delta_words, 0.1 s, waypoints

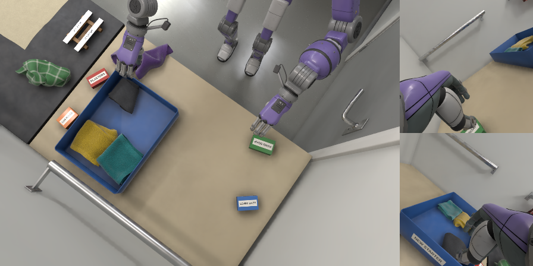R -222 1119 390, -10 98 -19, -44 -21 -87, 40, tips 15 19 125, 21 74 125, 4 74 126, -12 75 122. L 204 1179 207, -25 91 -32, 57 41 71, 38, tips 15 -21 125, 21 -74 125, 4 -74 125, -12 -74 122. Base. Camera 1302, 0 99 15, 100 0 0

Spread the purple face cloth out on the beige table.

R down 4 away 4 tipaway 1 ccw 6 tipleft 1 open 1t500500500i500501500m500500500r500500500 L left 20 away 20 tipnear 2 cw 5 tipleft 2 close 4t500499500i500499500m500501500r500501500 B500500500
